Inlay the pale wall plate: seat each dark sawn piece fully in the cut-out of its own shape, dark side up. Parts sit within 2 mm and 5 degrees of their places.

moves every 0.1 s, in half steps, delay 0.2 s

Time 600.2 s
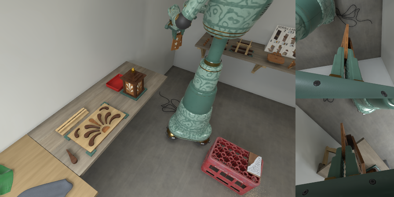C545 R577641582490599489552496414005e653587572 L560640565518597516448495586005e554580484

B496529500
B496532500
B495535500
B495538500
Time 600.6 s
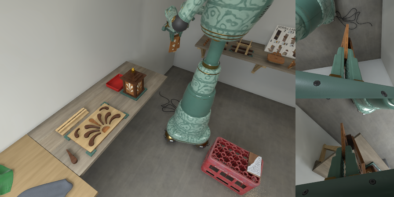C545 R571641572490599489552496414005e647587563 L553640555518597516448495586005e548580475

B494540501
B494542501
B494544500
B494546500
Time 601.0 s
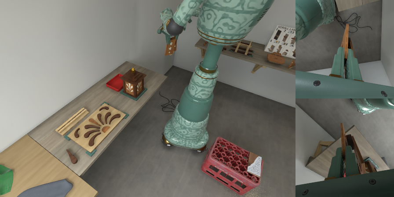C545 R561641558490599489552496415005e638587550 L544640541518597516448495585005e539580462

B493547500
B493548500
L502498499 B493549500
B493550500
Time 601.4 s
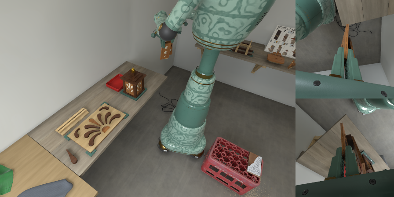C545 R551641542490599489552496415005e627587534 L533640525518597516448495585005e529580446

B493550500
B493551500
B493551501
B493550501
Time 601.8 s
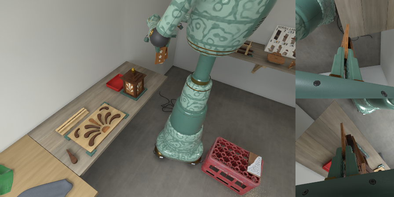C545 R539641524490599489552496415005e616587516 L522640507518597516448495585005e517580428

B494549500
B494548500
B493547500
B493546500
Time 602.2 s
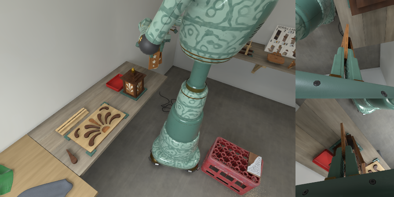C545 R527641506490599489552496415005e604587498 L510640489517597516448495585005e505580410

B494545500
B494542500
B494540500
B495538500
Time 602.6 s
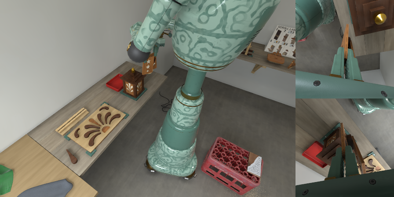C545 R517641489490599489552496415005e593587481 L500640473517597516448495585005e495580393

B496536500
B496533500
B496530500
B496527501
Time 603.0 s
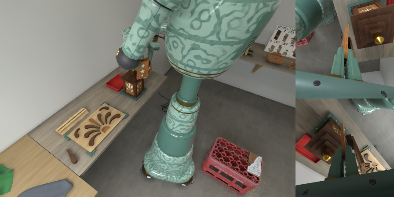C545 R508641476490599489552496415005e584587468 L491640459518597516448495585005e486580379

B496524501
B497520500
B498516500
B498513500
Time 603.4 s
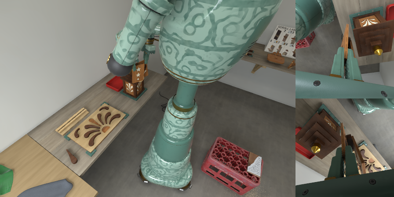C545 R502641466490599489552496415005e578587458 L485640450518597516448495585005e479580369

B499510500
B499506500
hold
B503504505
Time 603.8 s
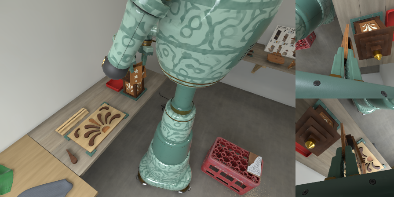C545 R499641462490599489552496415005e575587453 L482640446518597516448495585005e476580364

B508510514
B514517525
B519523534
B523529541
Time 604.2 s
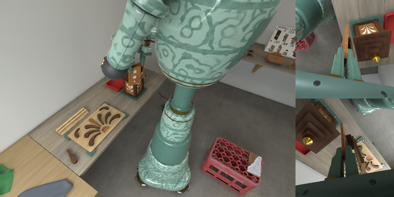C545 R495641460490599489554496416005e571587452 L479640443517597516446495584005e474580362

B525532546
B527534549
B527535550
B526534548
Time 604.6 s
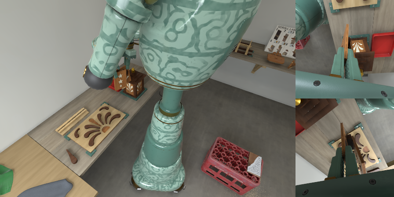C545 R471641449492599488564496424005e551587451 L457640430515597518436495577005e465580350

B524530544
B521526538
B516520529
B511514520
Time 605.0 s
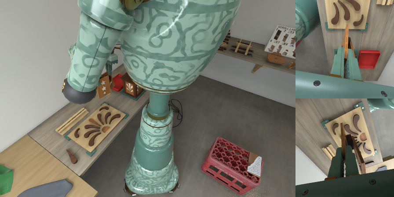C545 R448641433493599487574496433005e526587446 L436640412513597520426495567005e455580334

hold
hold
hold
hold
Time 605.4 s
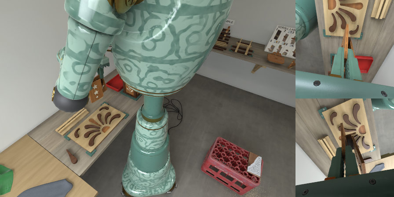C545 R440641427494599487577496437005e515587443 L429640405512597521423495563005e451580326

hold
hold
hold
hold
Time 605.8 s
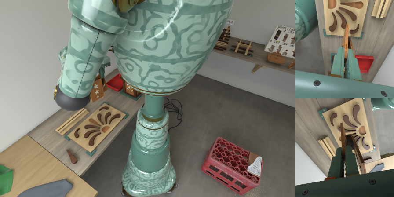C545 R441641427494599486577496437005e515587443 L430640406511597521423495564005e451580327

hold
hold
R501500497 L498500501
R503500497 L496500501
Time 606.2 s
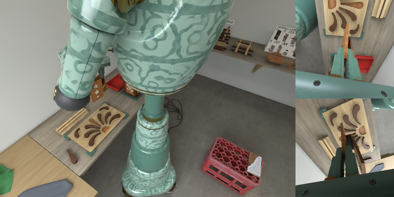C545 R441641427494599487577496437005e515587443 L430640406511597521423495564005e451580327

L497498503
hold
hold
R503500497
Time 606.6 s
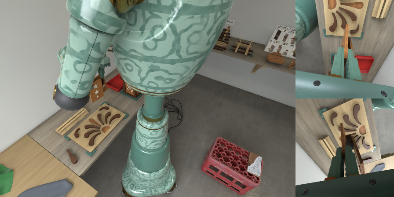C545 R441641427493599487577497436005e516587443 L430640406512597520423496564005e451580327

hold
hold
R502498499 L497498503
R501496502 L494496507
